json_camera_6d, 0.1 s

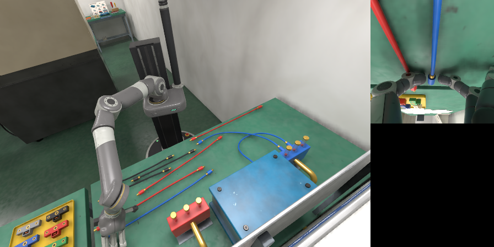R -323 480 725, -27 83 49, 46 56 -69, 24, tips 0 -25 158, 30 127 155, 0 22 160, -30 121 160. Base. Camera 811, -12 -71 -70
{"arm": {"position": [-0.323, 0.480, 0.725], "rotation": [0.843, -0.041, 0.536, 0.465, 0.556, -0.689], "gripper": 0.024, "thumb": [0.000, -0.025, 0.158], "index": [0.030, 0.127, 0.155], "middle": [0.000, 0.022, 0.160], "ring": [-0.030, 0.121, 0.160]}, "base": [0.000, 0.000, 0.000]}

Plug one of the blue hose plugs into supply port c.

{"arm": {"position": [-0.321, 0.485, 0.730], "rotation": [0.836, -0.046, 0.547, 0.470, 0.576, -0.669], "gripper": 0.016, "thumb": [0.000, -0.021, 0.158], "index": [0.030, 0.125, 0.157], "middle": [0.000, 0.018, 0.160], "ring": [-0.030, 0.124, 0.157]}, "base": [0.000, 0.000, 0.000]}
